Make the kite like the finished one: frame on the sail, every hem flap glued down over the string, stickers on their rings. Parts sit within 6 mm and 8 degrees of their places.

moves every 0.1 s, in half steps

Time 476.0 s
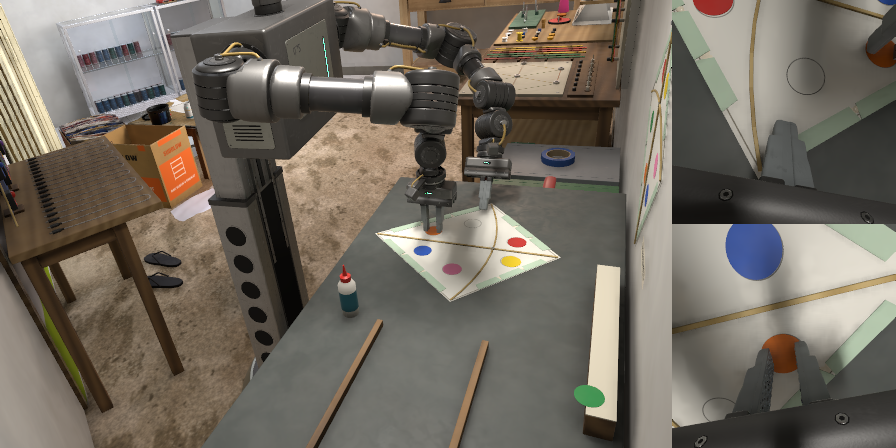C531 R536681530499600500410499544022e531580478 L571679546476581447409500542000e572595637

R500506500
hold
hold
R500482498
R502458488500500498500
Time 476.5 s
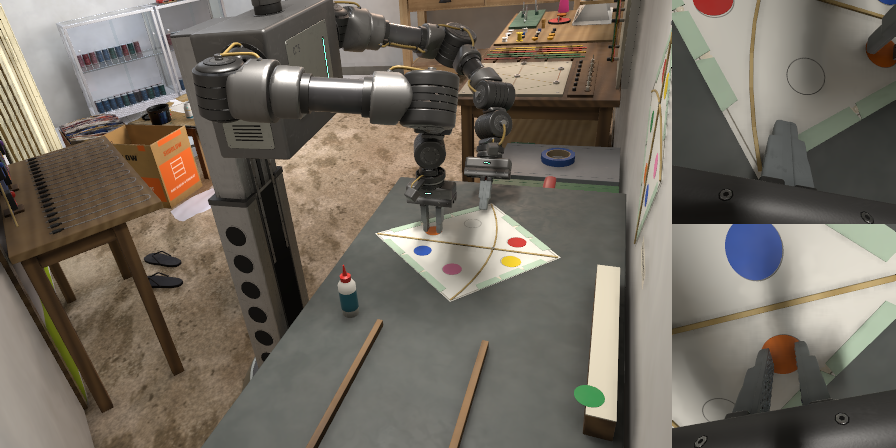C531 R536680530499600500410499544022e531580478 L571679546476581447409500542000e572595637

R511446458498500494500
R517454421496500490500e492450438
R524468393494500486500e483454417
R528478377493498484500e475460407
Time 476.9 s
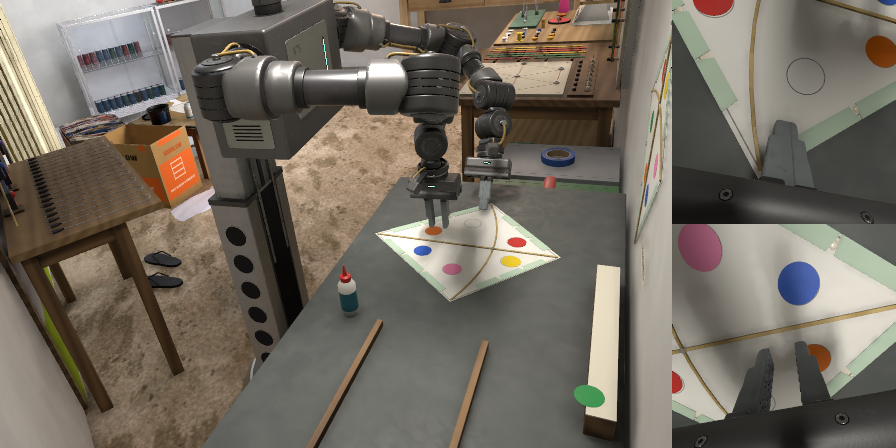C531 R539670516506600497410507543022e529570466 L571679546476581447409500542000e572595637

R530482371491498482500
R530482371491498482500
R530482371491500482500
R530482371491500482500
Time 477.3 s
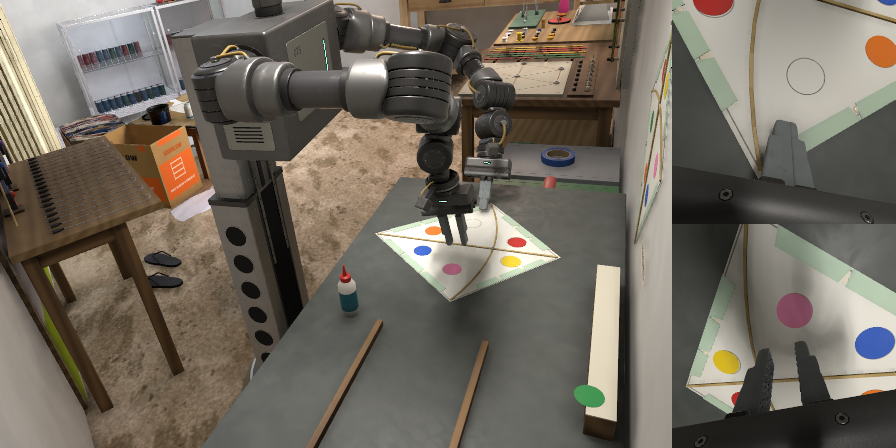C531 R545667493517598492411519542022e521564446 L571679546476581447409500542000e572596637

R530482371491500482500e445478414
R530482371491498482500e439478416
R530484371489498480500
R530486369489500478500e419510413
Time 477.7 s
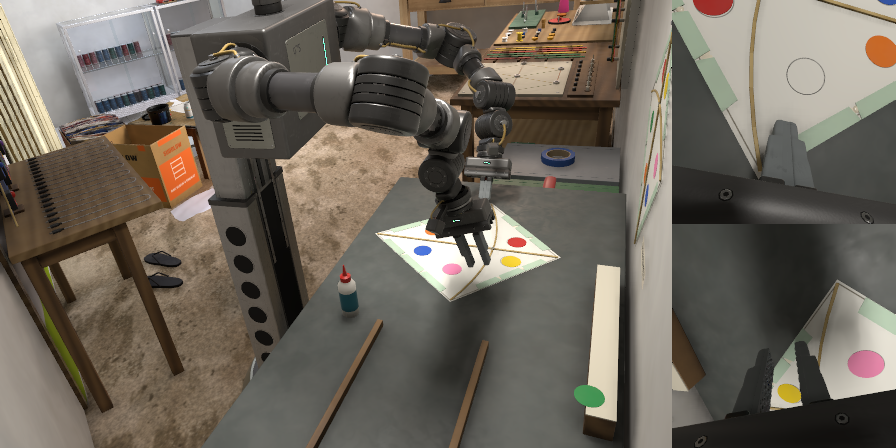C531 R551663463531594486415534539022e509560428 L571679546476581447409500542000e572595637

R530488371489500474500e413524413
R530488369487500472500
R530490369485500470500
R532490371485500468500
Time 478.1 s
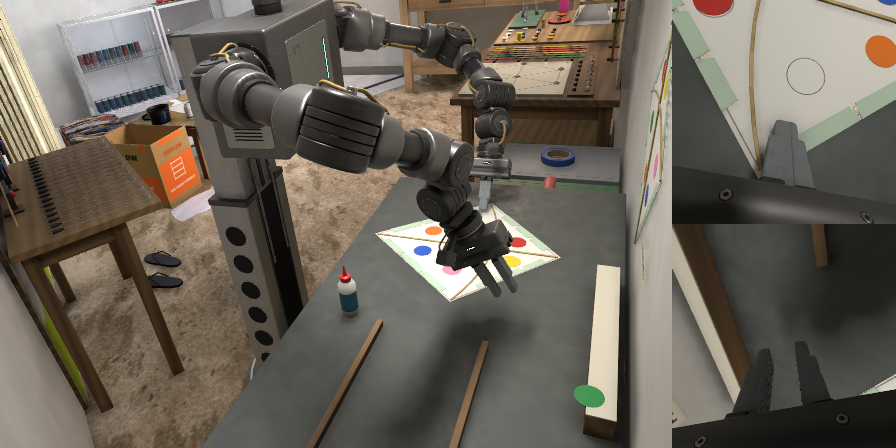C531 R557661436548585478423553535022e490565413 L571679546476582447409500542000e572595637

R532492371487500466500e396546443
R530490369485500466500e404542453
R528492371485500466500e421534467
R530488381487500468500e441532480
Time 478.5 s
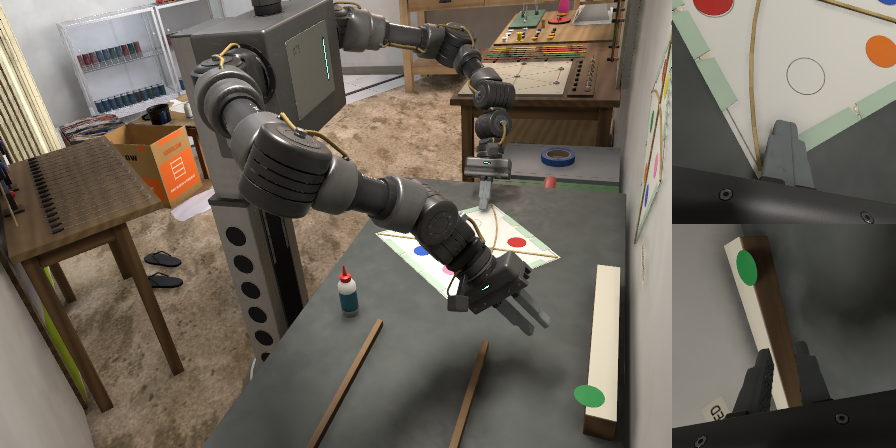C531 R563659410565570470437572529022e472572404 L571679546476582447409500542000e572595637

R525492401489500472500e454540488
R520492427491498478500
R511496464
R506498490
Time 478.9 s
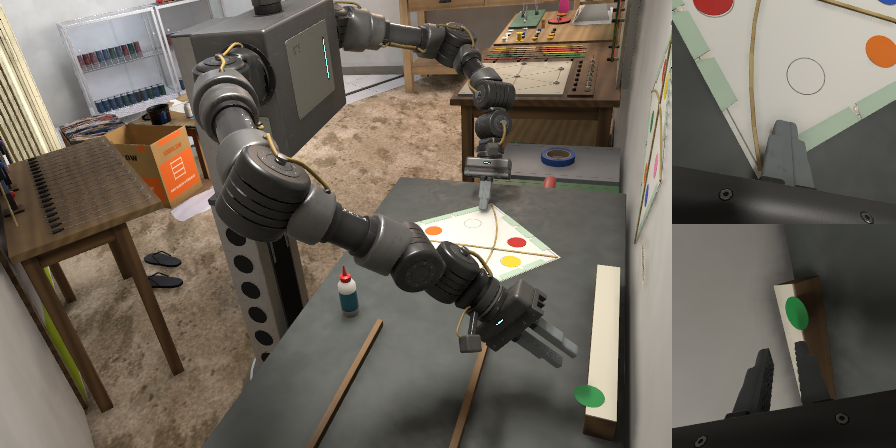C531 R566657393574558466447582524022e465578402 L571679546476582447409500542000e572595637

hold
hold
hold
hold
R502502504
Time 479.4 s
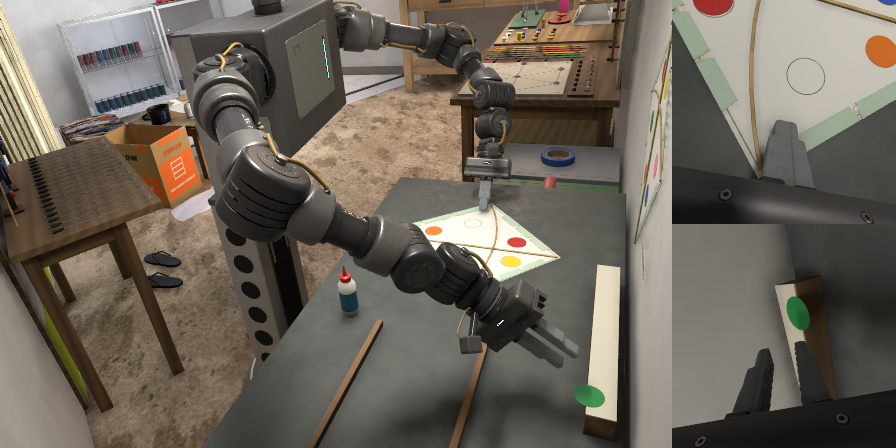C531 R567657393575558466448582524022e465578402 L571679546476582447409500542000e572595637

hold
hold
hold
R500518494496500492500
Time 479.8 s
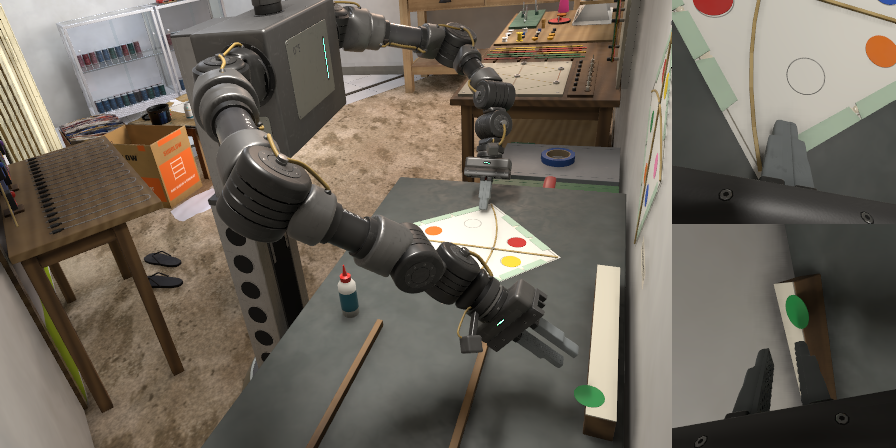C531 R567658394575558466448582524022e466578402 L571679546476581447409500542000e572595637

R500534486491500482500
R495550478489502476500
R497548474489502474500
R503540478489500478500e503570520
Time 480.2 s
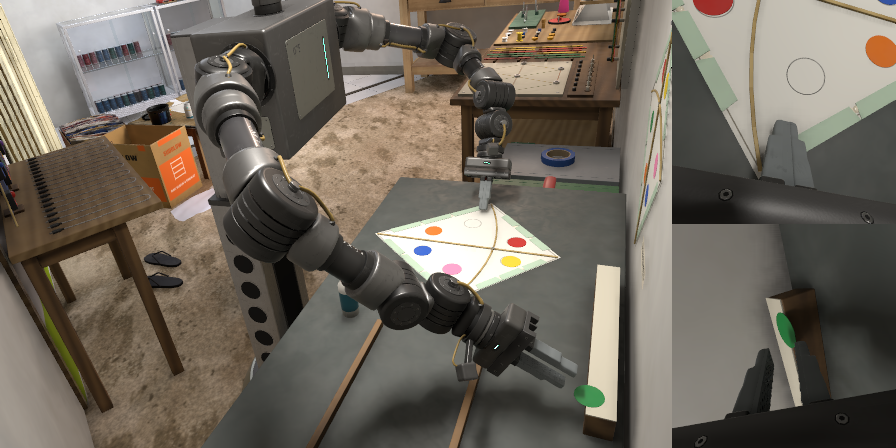C531 R567666390581544463460590519022e466589404 L571679546476582447409500542000e572595637

R513526482492500486500e507556518
R522514485496500492500e515532516
R524506487500500496478
R516502493
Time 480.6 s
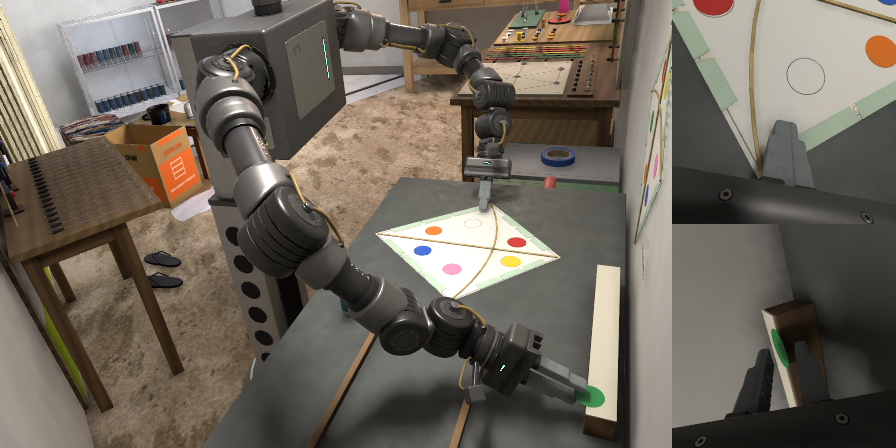C531 R570670387584537461466593515022e469597407 L571679546476582447409500542000e572595637

hold
hold
hold
hold
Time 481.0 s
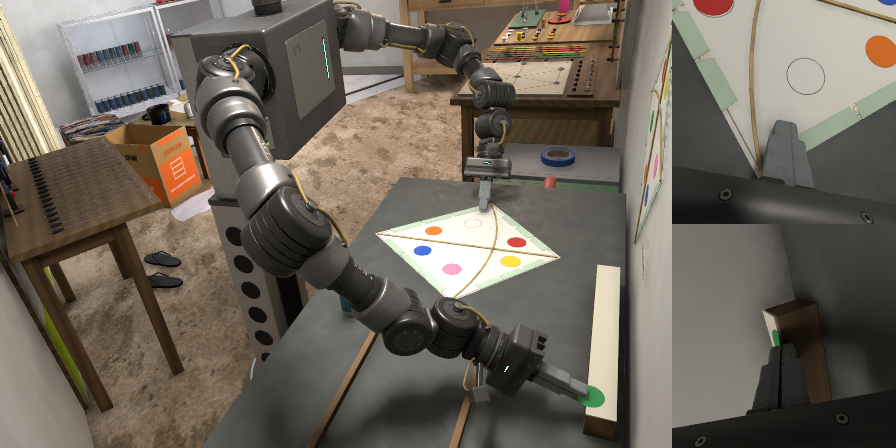C531 R571670386585537461466593516000e469597408 L571679546476581447409500542000e572595637

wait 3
R500500498
R498500496
hold
hold
R500490496
R502482496
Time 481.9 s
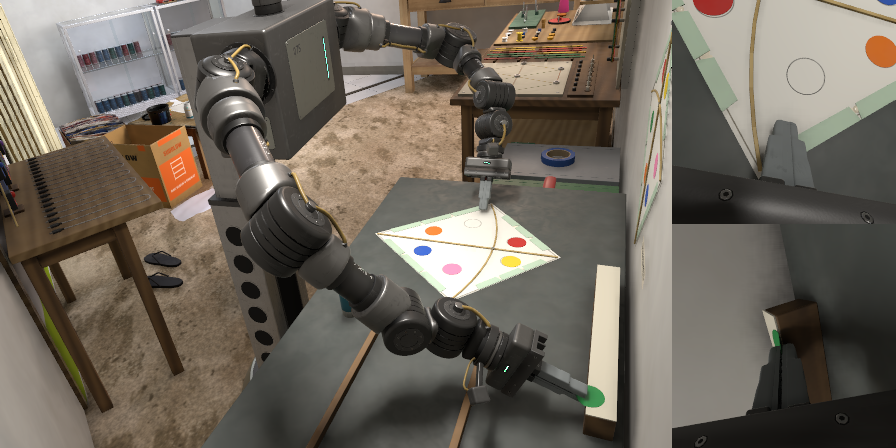C531 R571670386584538461466593516000e469596407 L571679546476581447409500542000e572595637

R502474494
R504466494
R504458494
R506450494
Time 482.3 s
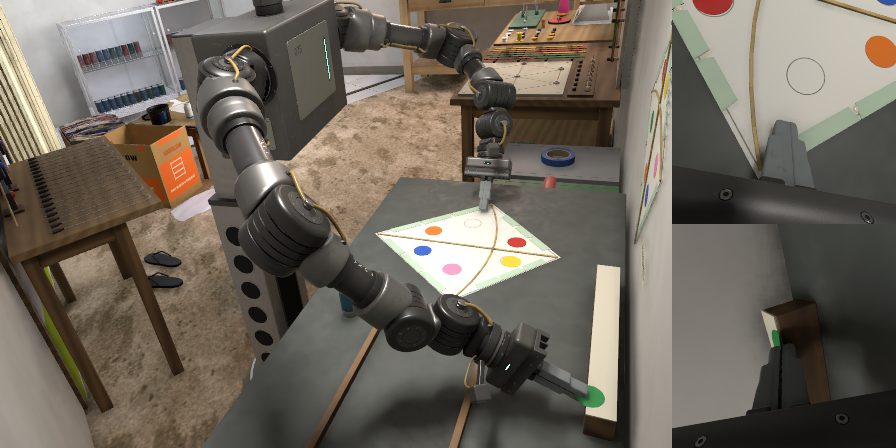C531 R571670386583541462463591517000e468595406 L571679546475582448409499542000e572595637

R508440494
R506432496496502492500
R479468521504500514500
R471478539513498530500
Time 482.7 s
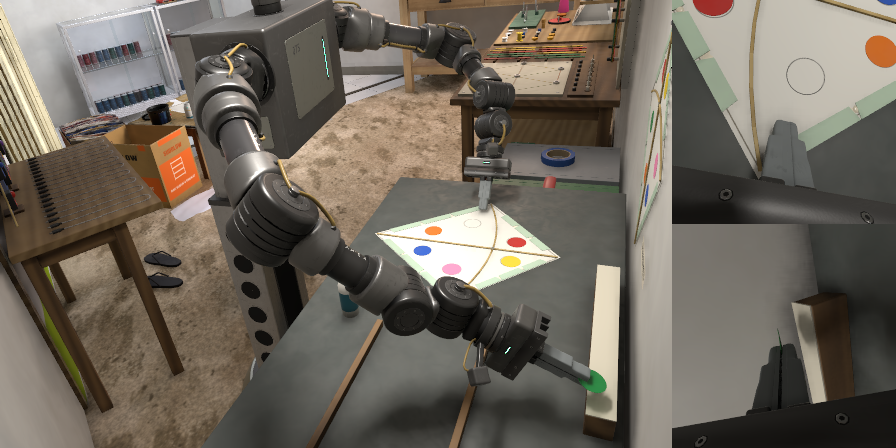C531 R570660387582542462462591518000e465589404 L571679546476581447409500542000e572595637

R477488579517498537500e500436486
R492498616517500539500
R503502640517500539500
R507502642517500539500e587470529
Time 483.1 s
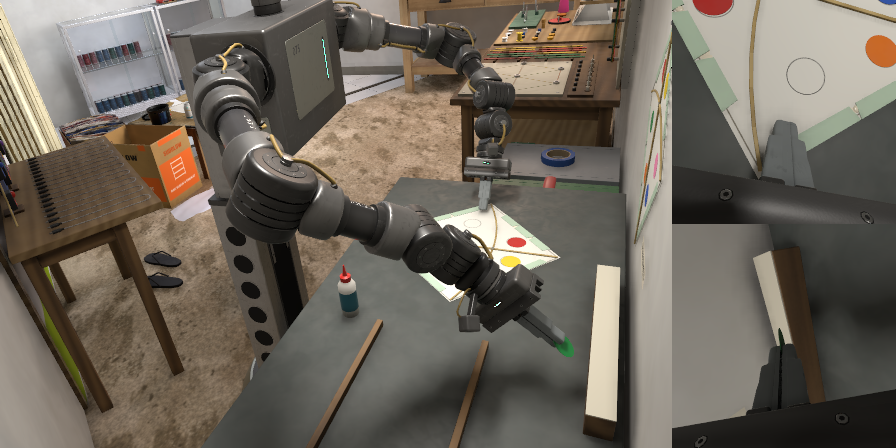C531 R567659407569566469440575527000e470579403 L571679546476582447409500542000e572595637

R505502640517500539500e606470545
R502502636517500539500e612472556
R501502640517500539500e614476568
R501502642515502536500e611482574
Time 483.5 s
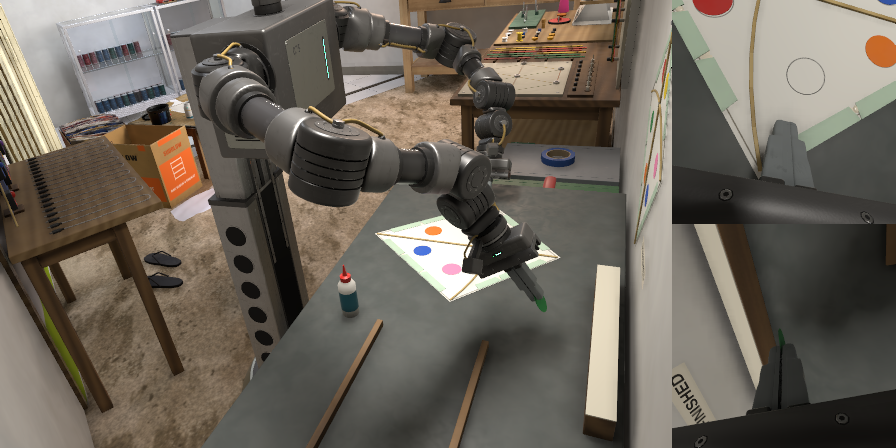C531 R568659435549584478423554535000e491573413 L571679546476581447409500542000e572595637

R503504642513502530500e603492583
R503508638509502522500e593496585
R503508638506500514500
R501510638502500508500
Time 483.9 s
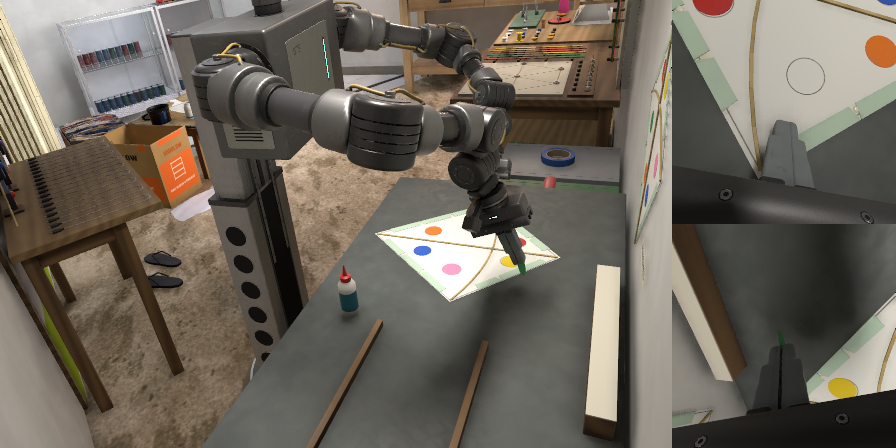C531 R568660463536592484416539539000e510572430 L571679546476581447409500542000e572595637

R502512636e571508598
R502512636500502502500e572490612
R502512634e568474622
R502512632e556484626
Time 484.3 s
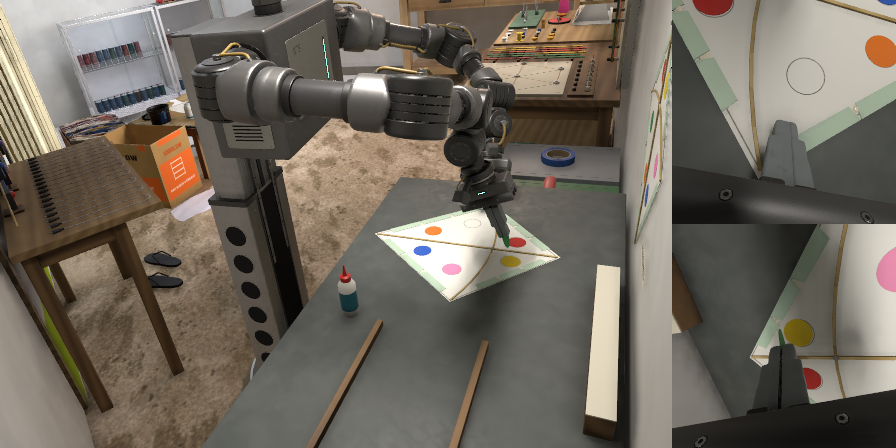C531 R569662488534593484416537539000e524571452 L571679546476581447409500542000e572595637

R504510634e546492627
R502510632500502500500e536494629
R502514628e526500627
R502518620e514516620
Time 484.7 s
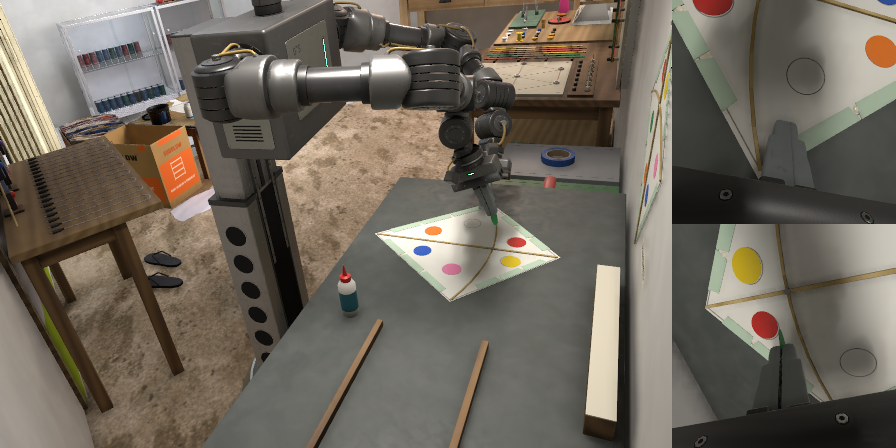C531 R569664518534593483417538540000e532570479 L571679546476581447409500542000e572595637

R501532584e505530582
R501542542e499534544
R502534512
hold
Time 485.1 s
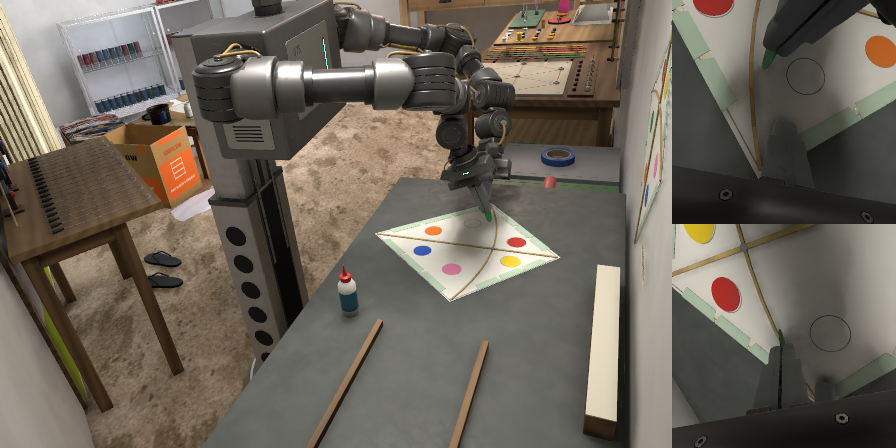C531 R570671530533593483417537540000e533576491 L571679546476581447409500542000e572596637

hold
hold
R498508502
R494514504502498500500
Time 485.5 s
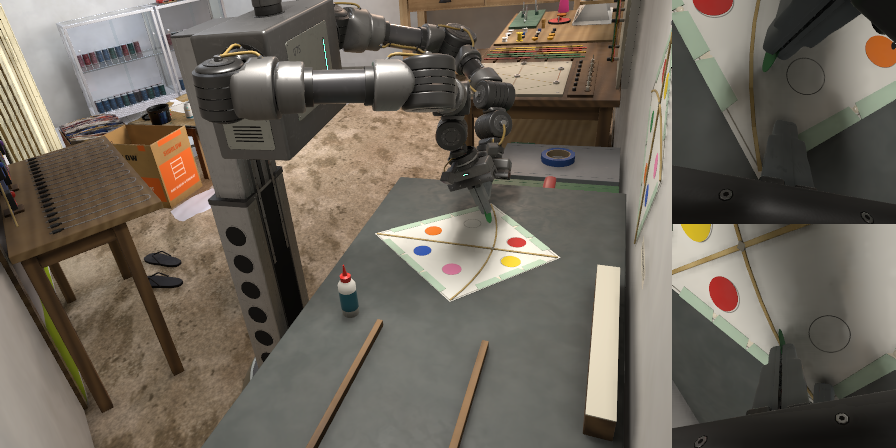C531 R570672530534593483417538540000e532577491 L571679546476581447409500542000e572596637

R484514509
R474510511
R470510513502498506500
R472512513504500512500
